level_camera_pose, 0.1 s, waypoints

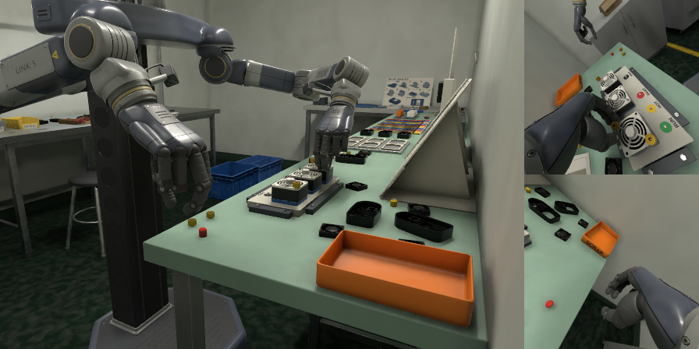R -112 168 484, 0 100 0, 88 0 -47, 23, tips 15 28 125, 23 66 126, 6 66 125, -10 40 66, -21 39 59. L 155 199 852, 0 100 1, 48 -1 88, 17, tips 15 -31 124, 24 -63 125, 6 -63 125, -10 -40 66, -22 -40 59. Base. Camera 267, 0 26 97, 100 0 0
R472542371500600500588500453023t500500500i500500500m500500500r500500500l500500500 L539550463500600501548499588017t500500500i500500500m500500500r500500500l500500500 B500500500

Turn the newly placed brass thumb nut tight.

R472542371500600500588500453022 L538550463500600500496500600017t500501500m500499500r500500499
